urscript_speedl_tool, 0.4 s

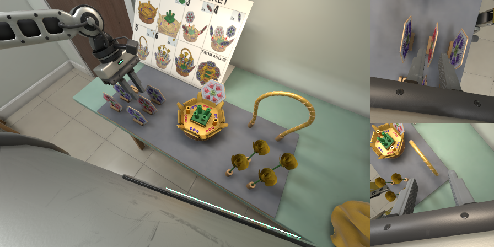R 332 188 186, -28 85 45, 85 0 52, 50. L -149 402 342, 35 91 -21, -52 0 -86, 22. Base. Head 19 60. Camera 503, 0 87 50, 100 0 0

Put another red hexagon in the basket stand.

speedl(in_tool([0.000, 0.000, 0.000, 0.00, 0.00, 0.00]), a=5) # right
rq_move(139) # right
speedl(in_tool([0.001, 0.000, 0.055, 0.01, 0.00, 0.00]), a=5) # left
rq_move(203) # left
set_base([0.000, 0.000, 0.000])
set_head([0.00, 0.00])
